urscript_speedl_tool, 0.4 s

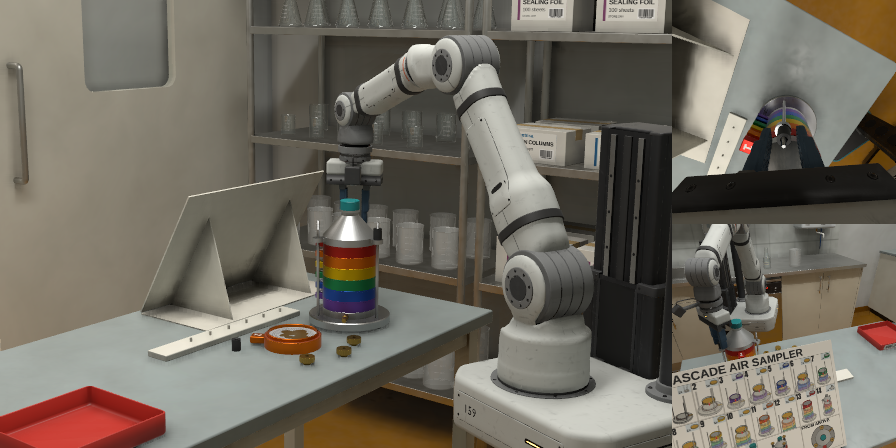R 40 421 2075, 0 100 0, 99 0 -14, 30. Base. Camera 621, 0 20 98, 100 0 0

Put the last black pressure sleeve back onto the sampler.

speedl(in_tool([-0.019, -0.026, -0.120, 0.00, 0.00, -0.14]), a=5)
rq_move(186)
set_base([0.000, 0.000, 0.000])
